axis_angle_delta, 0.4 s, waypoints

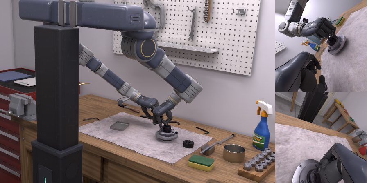R 457 -88 61, 0 -1 -100, -81 59 -1, 0, tips 21 44 80, 18 44 123, 6 43 74, -10 40 66, -22 39 60. L 571 22 56, 30 -42 -86, 9 91 -41, 8, tips 17 -31 106, 18 -64 107, 7 -44 74, -10 -40 66, -21 -39 59. Base. Camera -932 -956 677, 78 57 -26, 60 -80 4

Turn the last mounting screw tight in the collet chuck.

right position: -0.3 -0.6 -0.9; rotation: 0.00 0.00 -1.00 54.3; thumb: 0.0 0.0 0.0; index: -0.1 0.7 0.2; middle: 0.0 0.0 0.0; ring: 0.0 0.0 0.0; little: 0.0 0.0 0.0
left position: 0.0 -0.1 0.0; rotation: 0.98 0.21 -0.01 0.1; gripper: 0.8; thumb: 0.0 0.0 0.0; index: 0.0 0.0 0.0; middle: 0.0 0.0 0.0; ring: 0.0 0.0 0.0; little: 0.0 0.0 0.0
base: 0.0 0.0 0.0
